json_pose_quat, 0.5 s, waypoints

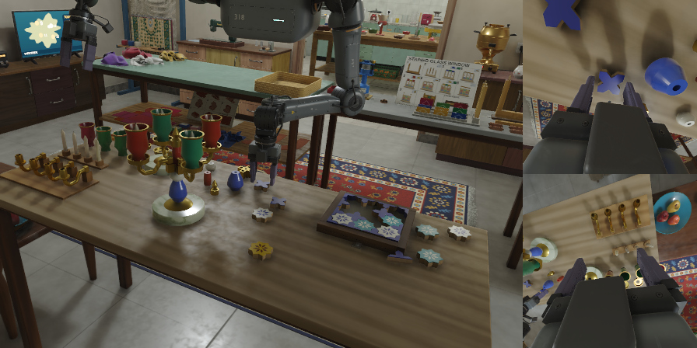R 405 -473 357, 31 -3 -95, -19 -98 -3, 94. L 270 100 33, 0 0 -100, 7 -100 0, 55. Base. Camera 1406 461 605, -86 -28 -42, -33 94 6
{"right": {"position": [0.405, -0.473, 0.357], "rotation": [0.001, 0.983, -0.096, 0.157], "gripper": 0.094}, "left": {"position": [0.270, 0.100, 0.033], "rotation": [0.001, 0.999, 0.034, 0.001], "gripper": 0.055}, "base": [0.000, 0.000, 0.000]}

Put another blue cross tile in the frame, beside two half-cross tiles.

{"right": {"position": [0.404, -0.473, 0.358]}, "left": {"position": [0.270, 0.100, 0.025], "rotation": [0.001, 0.999, 0.033, 0.001], "gripper": 0.040}}
